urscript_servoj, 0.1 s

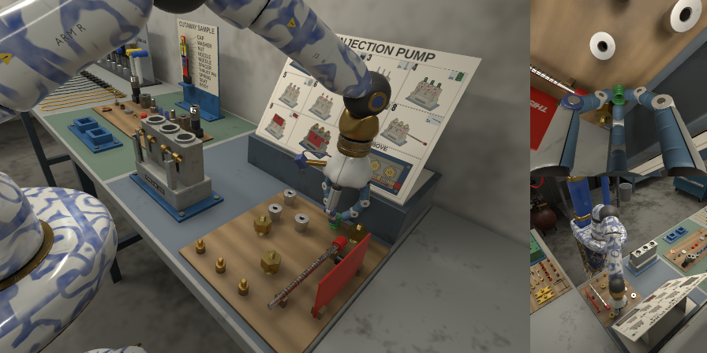R joints 18 52 -14 74 13 56 -41, 576 -252 850, 0 -1 -100, 99 12 0, 17, tips 0 -17 146, 15 8 146, -14 8 146. Torso joints 512. Base. Camera 110 -453 1237, 63 56 -54, 69 -72 7
servoj([0.3092, 0.9065, -0.2448, 1.2835, 0.2282, 0.9716, -0.7111])
rq_move(224)
set_thumb([0.000, -0.017, 0.146])
set_index([0.015, 0.008, 0.146])
set_middle([-0.014, 0.008, 0.146])
set_torso([0.512])
set_base([0.000, 0.000, 0.0000])

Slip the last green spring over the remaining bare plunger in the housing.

servoj([0.2836, 0.8274, -0.2521, 1.3368, 0.2152, 0.9973, -0.6934])
rq_move(251)
set_thumb([0.000, -0.011, 0.144])
set_index([0.005, 0.002, 0.141])
set_middle([-0.005, 0.003, 0.141])
set_base([0.000, 0.000, 0.0004])
